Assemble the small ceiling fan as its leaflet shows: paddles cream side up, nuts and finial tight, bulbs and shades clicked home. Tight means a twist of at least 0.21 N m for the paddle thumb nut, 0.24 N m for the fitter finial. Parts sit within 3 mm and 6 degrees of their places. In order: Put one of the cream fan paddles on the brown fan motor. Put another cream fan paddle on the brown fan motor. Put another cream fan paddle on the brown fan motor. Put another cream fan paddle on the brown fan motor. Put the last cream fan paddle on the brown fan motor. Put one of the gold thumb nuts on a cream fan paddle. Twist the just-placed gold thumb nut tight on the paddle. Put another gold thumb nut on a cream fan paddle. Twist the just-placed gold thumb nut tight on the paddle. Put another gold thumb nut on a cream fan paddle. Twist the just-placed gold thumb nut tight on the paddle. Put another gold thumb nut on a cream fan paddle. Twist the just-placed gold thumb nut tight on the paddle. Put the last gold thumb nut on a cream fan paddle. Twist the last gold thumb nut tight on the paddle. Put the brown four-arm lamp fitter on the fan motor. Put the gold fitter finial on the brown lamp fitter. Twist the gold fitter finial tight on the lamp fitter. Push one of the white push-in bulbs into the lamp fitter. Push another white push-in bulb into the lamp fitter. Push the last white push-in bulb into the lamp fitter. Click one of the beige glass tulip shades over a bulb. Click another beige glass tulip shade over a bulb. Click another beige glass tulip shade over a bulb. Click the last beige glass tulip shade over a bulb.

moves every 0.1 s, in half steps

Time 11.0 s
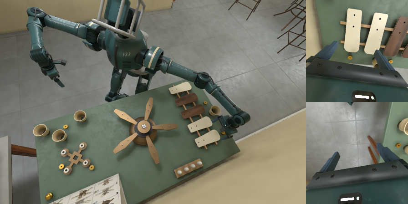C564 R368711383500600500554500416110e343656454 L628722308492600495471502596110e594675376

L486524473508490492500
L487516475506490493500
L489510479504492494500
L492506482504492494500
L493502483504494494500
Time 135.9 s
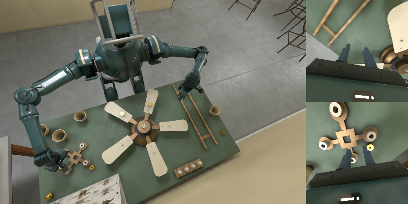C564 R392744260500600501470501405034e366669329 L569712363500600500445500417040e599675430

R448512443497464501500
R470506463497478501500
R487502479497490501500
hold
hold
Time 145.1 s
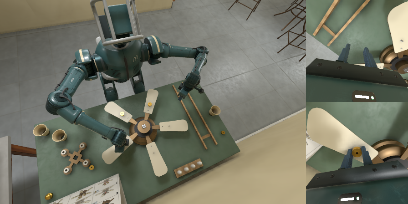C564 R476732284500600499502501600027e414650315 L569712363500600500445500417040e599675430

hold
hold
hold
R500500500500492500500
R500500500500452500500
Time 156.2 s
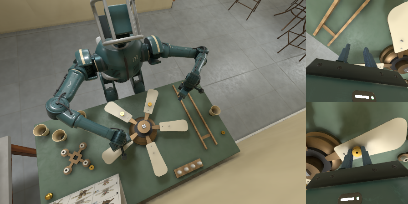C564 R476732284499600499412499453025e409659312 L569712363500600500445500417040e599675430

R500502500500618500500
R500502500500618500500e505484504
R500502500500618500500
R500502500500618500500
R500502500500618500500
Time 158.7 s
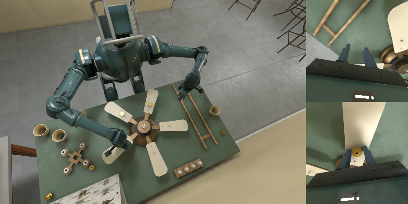C564 R476732284499600499406500534037e411656313 L569712363500600500445500417040e599675430

R500500500500382500500
R500500500500382500500
R500500500500382500500
R500500500500382500500
R500500500500382500500e496508498
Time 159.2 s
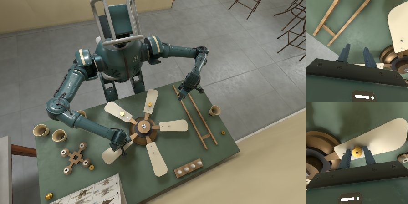C564 R476732284499600499425499434037e409660312 L569712363500600500445500417040e599675430

R500500500501382498500
R500500500501382498500
R500502500500382500500
R500500500500382500500e498506499
R500498500500382500500
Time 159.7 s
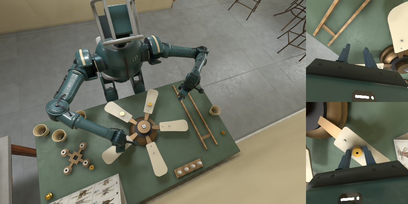C564 R476732284500600499521499402037e408663312 L569712363500600500445500417040e599675430

R500500500500382500500
R500502500500380500500
R500500500500382500500
R500500500500382500500e498506499
R500500500500390500463
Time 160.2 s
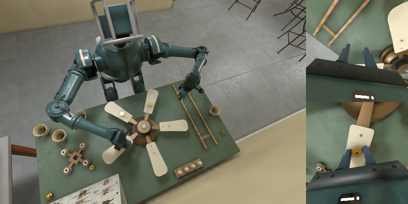C564 R476732284500600499596500472037e408665311 L569712363500600500445500417040e599675430

R500500500500430500500
R500500500500474500500
hold
hold
R500500500500500500500
R500500500500508500500
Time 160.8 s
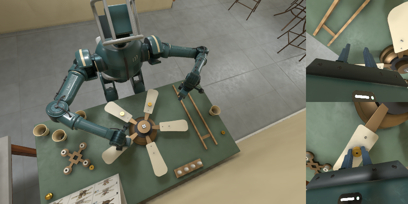C564 R476732284500600499600500493025e407666311 L569712363500600500445500417040e599675430

R500500500500546500500
R500500500500588500500e504488502
R500500500500610500500
R500500500500614500500
R500500500500614500500
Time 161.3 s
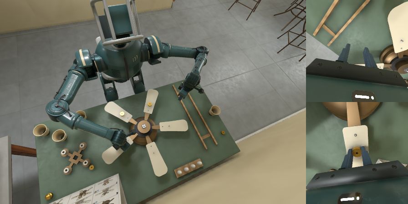C564 R476732284500600499569499428025e408664312 L569712363500600500445500417040e599675430

R500500500500614500500
R500500500500614500500e504488502
R500500500500614500500
R500502500500616500500
R500502500500614500500
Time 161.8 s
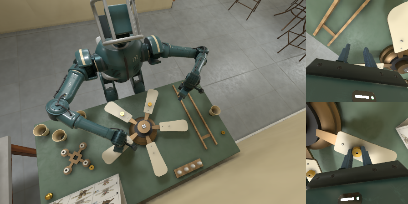C564 R476732284499600499473499404025e409662312 L569712363500600500445500417040e599675430

R500502500500614500500e503486503
R500502500500614500500
R499502502500614500500
R499502502500614500500
R499502502500614500500
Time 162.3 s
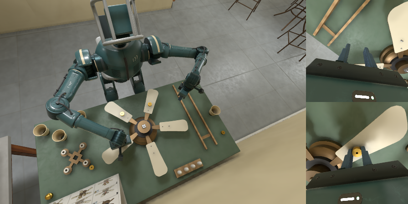C564 R476732284499600499403499474025e410659313 L569712363500600500445500417040e599675430

R500502500500616500500e505484504
R500502500500614500500
R500502500500610500500
R500502500500588500500
R500502500500560500500
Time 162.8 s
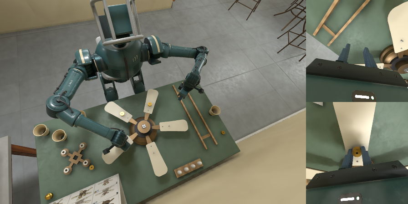C564 R476732284500600499423500564025e411656313 L569712363500600500445500417040e599675430

R500502500500534500500
hold
hold
hold
R500502500500502500515
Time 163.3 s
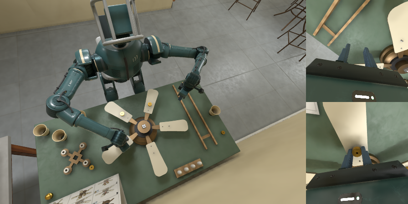C564 R476732284500600499433500574025e411655313 L569712363500600500445500417040e599675430

hold
hold
hold
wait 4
R500496500
R500492500
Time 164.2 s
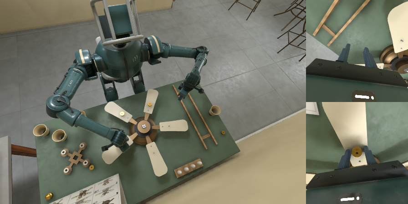C564 R476732284500600499433500574040e411655313 L569712363500600500445500417040e599675430

R500484500
R498478499
R492474494500492500500
R480476485500482500500
R459482470500466500500
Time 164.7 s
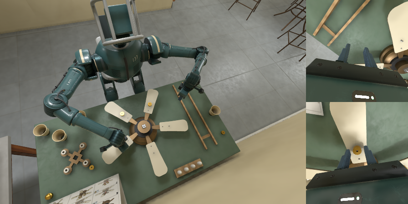C564 R475727283500600499429500570040e409653314 L569712363500600500445500417040e599675430

R436486456500448500494
R416492441500430500500e448512504
R401496430500416500500e446518505
R397506426500410500500e450524505
R401520430500408500500
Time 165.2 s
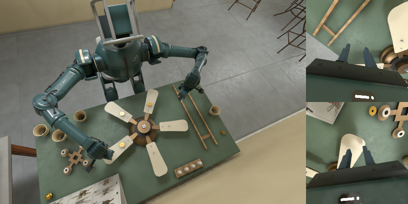C564 R452725268500600500401500514034e396657315 L569712363500600500445500417040e599675430

R412542437499406502500
R423562446499408502500
R438574456498418499500
R452572465498432499500
R467556475500450500500
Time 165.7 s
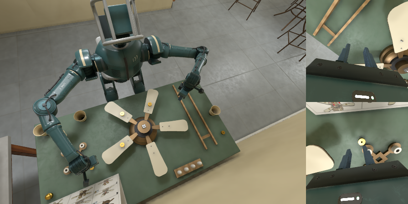C564 R433740255500600500418500442034e391669315 L569712363500600500445500417040e599675430

R482536486500468500500
R492518494
R496506498498496499500
hold
hold
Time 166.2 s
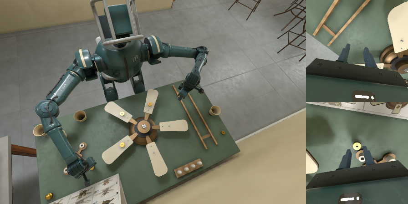C564 R431745253500600500428500431034e392672314 L569712363500600500445500417040e599675430

R500508500
R500520500
R500538500
R501548498499498502500
R500542500
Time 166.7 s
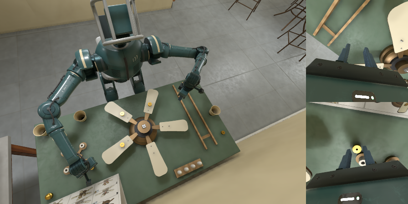C564 R430752253499600499428499431034e393675314 L569712363500600500445500417040e599675430

R500528500
R500514500
hold
hold
R500500500500500500466
hold
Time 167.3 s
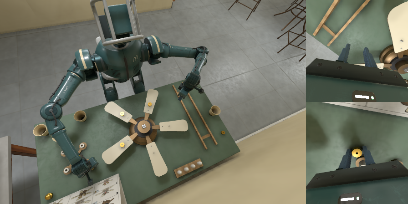C564 R431756253499600499428499430034e394677313 L569712363500600500445500417040e599675430

hold
hold
hold
hold
R500496500
R500494500
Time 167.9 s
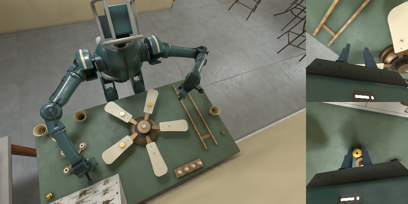C564 R431756253499600499428499430025e394677313 L569712363500600500445500417040e599675430

R500486500
R500480500
R500468500
R500454500e495472502
R501432498
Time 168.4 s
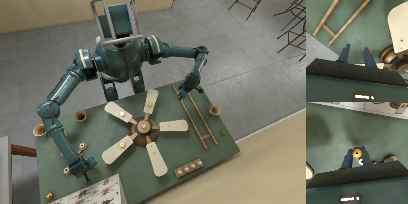C564 R430747253499600499428499430025e392673314 L569712363500600500445500417040e599675430

R501412498
R500406500
R500410500
R501432498
R501458498
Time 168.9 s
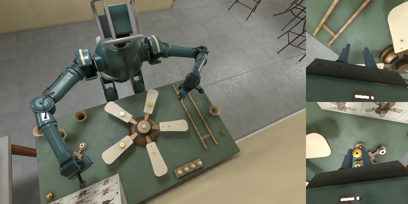C564 R431726252499600499428499430025e391664315 L569712363500600500445500417040e599675430

R500480500
hold
hold
hold
B500502500
B501506500
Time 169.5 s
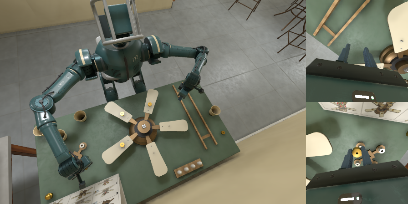C564 R431725253499600499428499430025e391663316 L569712363500600500445500417040e600675430

R500500500499500502500 B503513500
B505520500
B506527500
B506531500
B507534500
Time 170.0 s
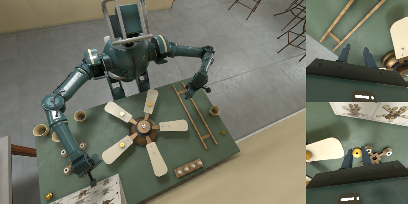C564 R443725255498600499428498430025e402663318 L582712366500600500445500417040e611675432

B507535500
B507534500
B507532500
B506528500
B505524500
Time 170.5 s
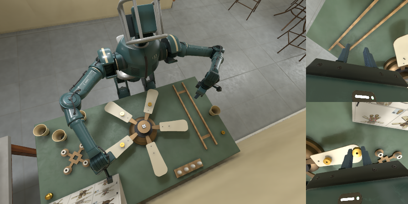C564 R460725258498600499428498430025e419663321 L599712369500600500445500417040e628675435

B504518500
B502510500
hold
R498500499
hold
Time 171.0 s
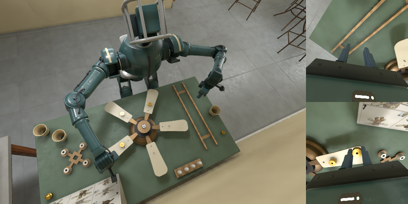C564 R464725259499600499428498431025e424663322 L602712369500600500445500417040e633675437

hold
hold
hold
R510500502500488500500 L510506491498500499503
R522498505500472500500 L522512479497500497500
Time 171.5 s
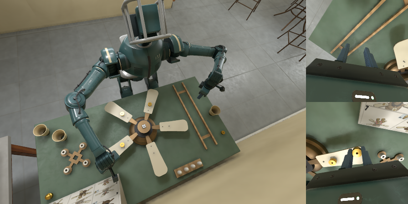C564 R465725259499600499432498426025e425663322 L604713368500600499445499417043e633675436

R539496510500450500500 L540524462496502494500
R555496514501426498500 L558534444495502491500
R568496518501406498500 L575544430494502489500
R580496521501392498500 L589552418492502488500
R584496522500388500500 L593554413488502486500
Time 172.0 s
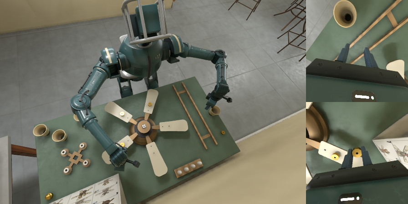C564 R482723263500600499504499400025e431664320 L622723351509599494443500418043e632678429

R584494522500388500500e550496491 L593552413489504485500e494512452
R582494522501388498500 L593552413489504485500e489514448
R584494522501386498500 L596552412489502485500e485516437
R584496522500384500500 L594554411489502485500e480516433
R584494522500386500500 L590552414489504485500e475518426
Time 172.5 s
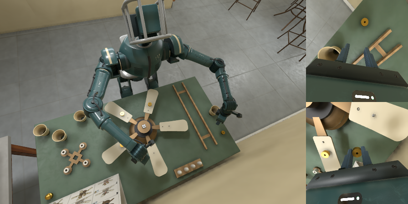C564 R504722269500600500588499452025e445664318 L646737328521597485441500419043e629683414

R584494522500384500500 L583546422490504487500
R580494521500388500500 L568540436491502490500
R572496520498398499500 L550528454493500491500
R563496516498414499500 L530516469
R545496512500438500500 L515506485497500497500
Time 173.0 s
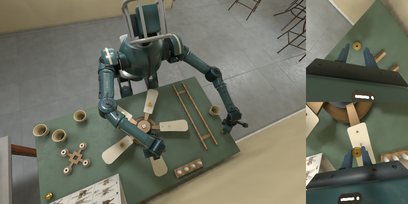C564 R523721273500600500592500539025e462665318 L659745315527594480440500420043e621687398

R529498508500460500500
R512498503498480499500
hold
R500498500500500500500
R500500500
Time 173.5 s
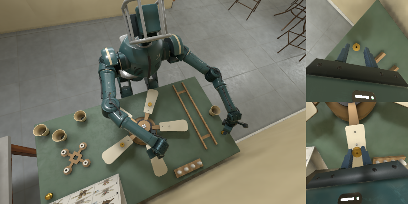C564 R526720274500600500586500551025e465666319 L660745314528594479440500420043e621687397

hold
R500502500500498500500
R498508499500492500500
R498516499500484500500
R498530499500480500500
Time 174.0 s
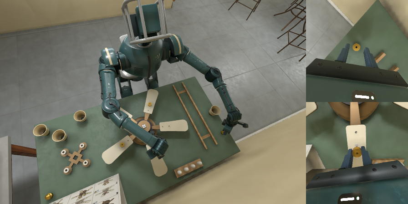C564 R526723274500600500582500557025e465667319 L660745314528594479440500420043e621687397

R500540500500482500500
R499540502500490500500
R500532500
R500520500
R500514500
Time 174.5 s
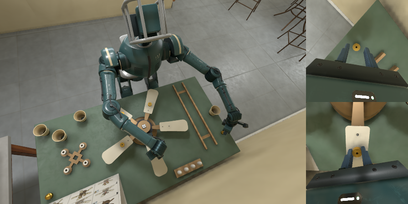C564 R525731274500600500578501562025e465671318 L660745314528594479440500420043e621687397

hold
R499504502500500500500
hold
hold
R501504503500548500500
R501504503500596500500
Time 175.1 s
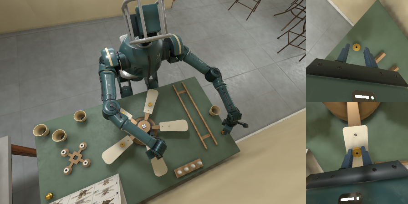C564 R526731274500600499590501544025e465671318 L660745314528594479440500420043e621687397

R499504502500618500500
R499504502500620500500e502488501
R499502502500622500500
R499502502500622500500
R499502502502622501500
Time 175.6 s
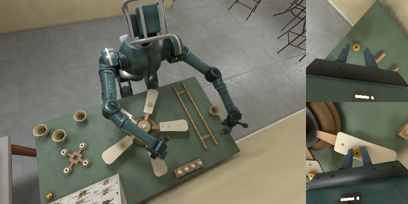C564 R526731274500600499581500441025e466669319 L660745314528594479440500420043e621687397

R497502501502622501500
R497502501500620500500
R497502501500620500500
R497502503500620500500
R497502503500622500500
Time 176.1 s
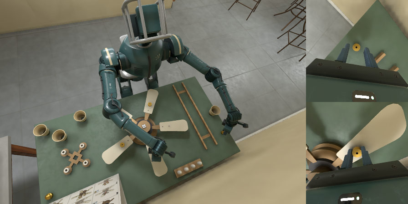C564 R526731274500600499486499401025e466668319 L660745314528594479440500420043e621687397

R497502503501624498500
R497502503501622498500
R498502504502620501500e503488503
R498502506502622501500
R498502506502622501500
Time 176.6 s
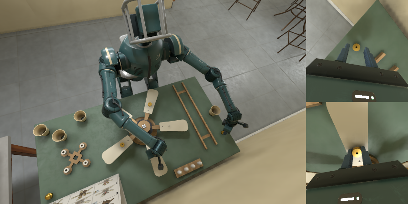C564 R526731273500600498406499466025e466666319 L660745314528594479440500420043e621687397

R498502506502622501500
R498502506503622499500
R498502506503620499500
R500502506503620499500
R500502504503622499500
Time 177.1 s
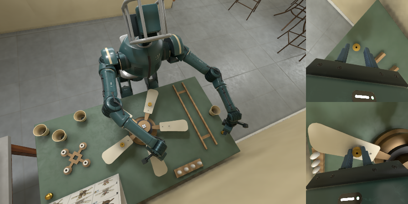C564 R525731273499600498426501567025e467664319 L660745314528594479440500420043e621687397

R500502504503622499500
R500502504503622499500
R500502504501620498500e505484504
R500502504501612498500
R501502503501572498500
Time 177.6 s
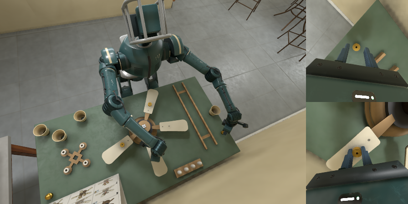C564 R525731274499600499520501598025e469661320 L660745314528594479440500420043e621687397

R501502503501530498500 L500498500
hold
hold
R500500500500500500500
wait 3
R500500500500500500512
hold
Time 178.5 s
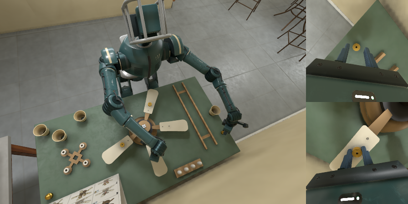C564 R525731274499600499525501597033e469661320 L660745314528594479440500420043e621687397

hold
hold
R500500500500498500500
R500500500500462500500
R501502503500416500500
R501502503500390500500
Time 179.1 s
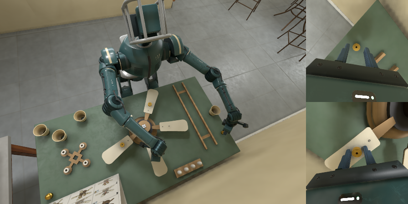C564 R526731274500600499497501600037e468662320 L660745314528594479440500420043e621687397

R500500500500384500500
R498500499500382500500
R498500499500382500500
R500500500500380500500
R500500500500382500500
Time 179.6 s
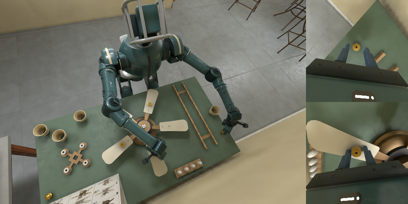C564 R525731274500600499411500546037e467665319 L660745314528594479440500420043e621687397

R500500500500382500500
R500500500500382500500
R500500500500382500500
R500500500500382500500e500502500
R500500500500382500500
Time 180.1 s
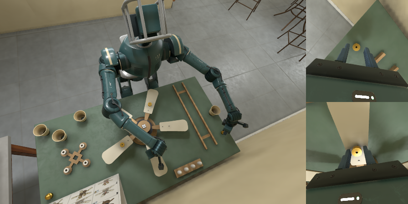C564 R525732274499600500417499444037e466667319 L660745314528594479440500420043e621687397

R500498500500382500500
R500500500500382500500
R500500500500380500500
R500500500500380500500
R500500500501382498500
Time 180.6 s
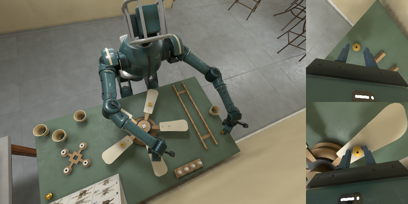C564 R525731274499600499510499400037e466669319 L660745314528594479440500420043e621687397

R500500500501382498500
R500500500500382500500
R502500501500382500500
R500500500500384500463e502496501
R500500500500420500500
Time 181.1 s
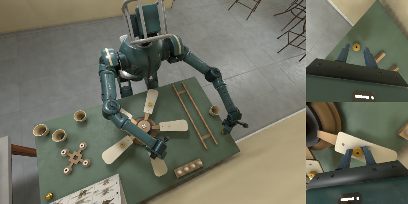C564 R525731274500600500592500460037e465670318 L660745314528594479440500420043e621687397

R500500500498466499500
hold
R501500498500500500500
hold
hold
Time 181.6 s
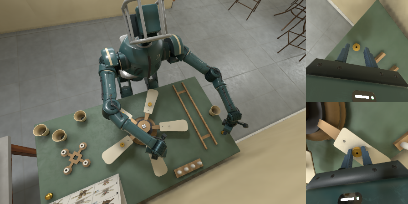C564 R526731274500600499597500475025e466669318 L660745314528594479440500420043e621687397

hold
R497500501500504500500
R499500502500540500500
R499500502500584500500
R497500501500612500500
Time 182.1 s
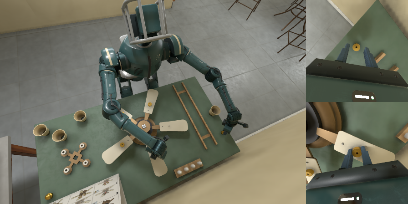C564 R526731274500600499585500448025e466669318 L660745314528594479440500420043e621687397

R497500501502620501500
R497500501502622501500
R497500501500622500500
R497500503500622500500
R497500503502620501500
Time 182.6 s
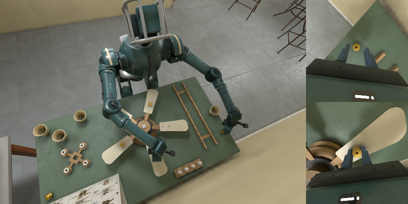C564 R526731274500600499494499400025e466668319 L660745314528594479440500420043e621687397

R497500503502620501500
R497500503500622500500
R497500503500622500500
R498500504502622501500e502486505
R498500504503622499500
